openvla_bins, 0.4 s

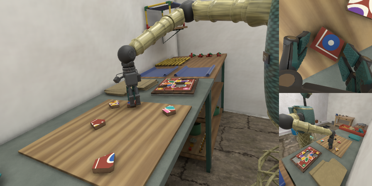R -29 36 881, 13 94 32, -20 -29 94, 69. Base. Camera 344, -13 -94 -31

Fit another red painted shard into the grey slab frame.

128 130 129 128 128 128 102 128 128 128
